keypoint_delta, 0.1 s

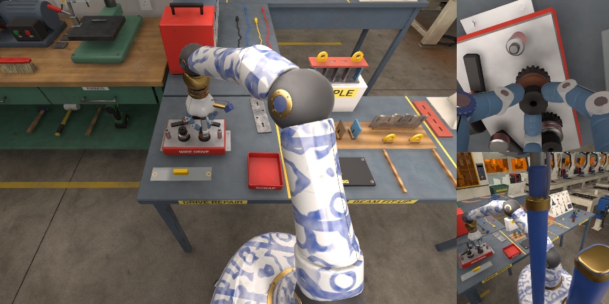R -83 564 514, 0 100 0, -72 0 -69, 20, tips 0 -18 145, 16 8 145, -16 9 145. Base. Camera 1521, 0 81 59, 100 0 0

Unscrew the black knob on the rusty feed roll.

R499500500479501497521501503t500517491i476490485m523485484
